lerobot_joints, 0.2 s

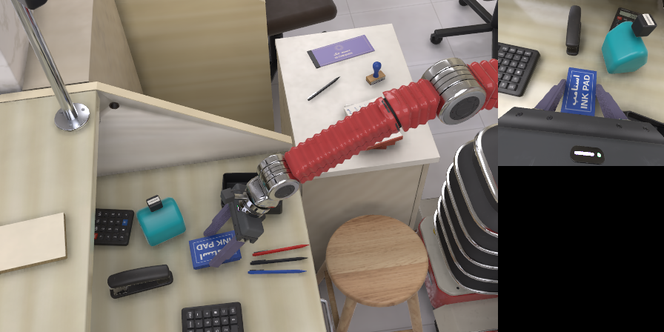R joints -12 71 40 -4 30 10, 951 190 788, 62 9 -78, 10 -99 -5, 75. Camera 842 953 2122, 0 -59 -80, -99 11 -8
{"j1.pos": -12.2, "j2.pos": 71.3, "j3.pos": 39.6, "j4.pos": -4.3, "j5.pos": 30.5, "j6.pos": 10.5, "grip.pos": 59}

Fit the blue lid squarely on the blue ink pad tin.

{"j1.pos": -12.9, "j2.pos": 70.8, "j3.pos": 41.8, "j4.pos": -9.4, "j5.pos": 27.9, "j6.pos": 14.3, "grip.pos": 51}
